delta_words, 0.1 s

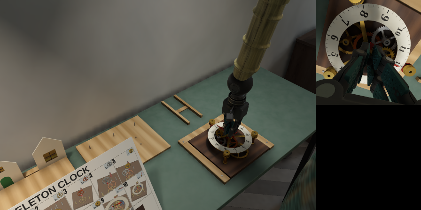R 270 815 812, 0 100 0, -70 0 71, 9. Base. Camera 918, -2 64 77, 100 3 0

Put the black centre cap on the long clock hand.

R left 1 up 2 close 9 B500500500
